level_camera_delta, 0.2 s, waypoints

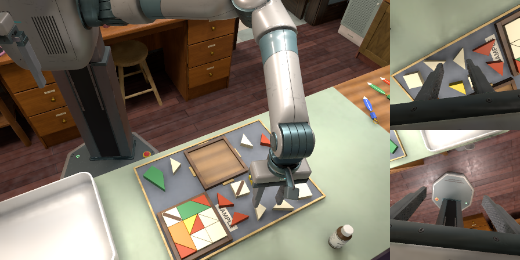R -444 457 545, 0 100 0, -100 0 -4, 128. L 195 709 359, 0 100 0, -99 0 -11, 53. Base. Camera 776, 0 76 65, 100 0 0

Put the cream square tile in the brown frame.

R501500501500500500500 L554504524500501500500 B500500500
